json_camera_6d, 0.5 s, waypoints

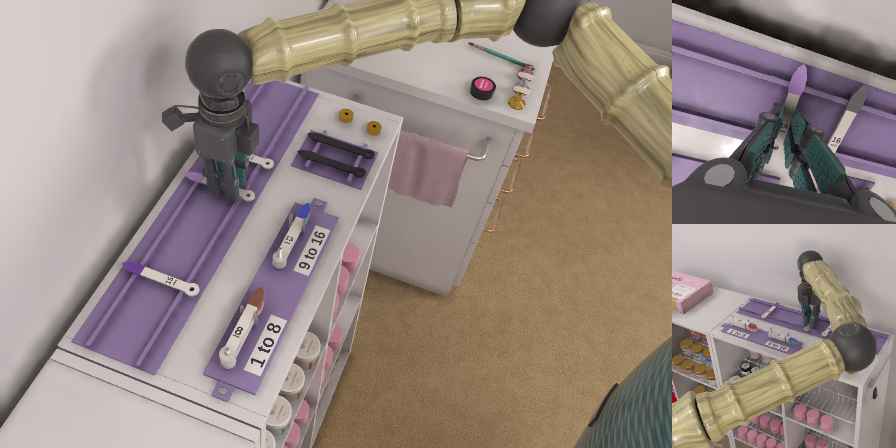R -168 -65 1081, -8 60 79, 35 -73 59, 13. Camera 862, 9 -60 -79
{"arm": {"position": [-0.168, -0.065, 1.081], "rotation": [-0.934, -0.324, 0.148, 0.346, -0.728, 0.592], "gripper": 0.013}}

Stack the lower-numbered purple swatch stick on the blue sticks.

{"arm": {"position": [-0.164, -0.077, 1.059], "rotation": [-0.915, -0.362, 0.179, 0.395, -0.709, 0.584], "gripper": 0.000}}
